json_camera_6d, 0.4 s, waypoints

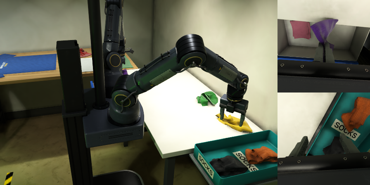R 435 130 1136, 11 83 55, 78 28 -56, 79. L -131 -149 1745, -1 90 44, 28 43 -86, 3. Base. Camera 1568, 1 -90 -44
{"right": {"position": [0.435, 0.130, 1.136], "rotation": [0.619, -0.491, 0.613, 0.778, 0.278, -0.563], "gripper": 0.079}, "left": {"position": [-0.131, -0.149, 1.745], "rotation": [0.961, -0.117, 0.250, 0.276, 0.429, -0.860], "gripper": 0.003}, "base": [0.000, 0.000, 0.000]}

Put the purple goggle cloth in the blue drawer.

{"right": {"position": [0.435, 0.129, 1.137], "rotation": [0.619, -0.491, 0.613, 0.778, 0.277, -0.564], "gripper": 0.079}, "left": {"position": [-0.184, -0.138, 1.800], "rotation": [0.962, -0.117, 0.249, 0.275, 0.429, -0.861], "gripper": 0.005}, "base": [0.000, 0.000, 0.000]}
